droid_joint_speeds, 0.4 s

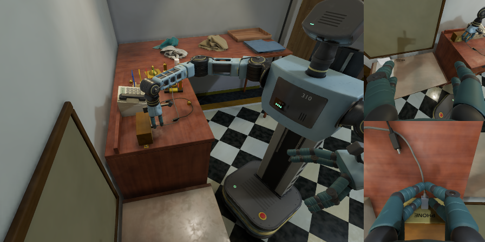R joints 81 57 -80 71 -94 93 123, 535 -404 49, -4 2 -100, 34 94 0, 0, tips 18 -4 130, 19 6 131, -19 14 131, -19 -12 131. L joints 24 59 16 136 -90 85 -78, 428 218 288, 63 -54 -56, -62 -78 6, 112, tips 19 66 131, 19 -66 131, -19 -66 131, -19 66 131. Torso joints 599. Base. Camera 808 277 715, -39 -63 -67, -84 54 -2

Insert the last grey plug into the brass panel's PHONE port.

[0.03, 0.06, 0.02, 0.09, 0.01, 0.04, 0.04, 0.73, 0.000, -0.044, 0.009, 0.000, 0.056, 0.015, 0.000, 0.051, 0.014, 0.000, -0.053, 0.014, -0.01, 0.00, 0.01, 0.01, 0.00, 0.01, 0.00, 0.00, 0.000, 0.000, 0.000, 0.000, 0.000, 0.000, 0.000, 0.000, 0.000, 0.000, 0.000, 0.000, 0.000, 0.000, 0.000, 0.000]
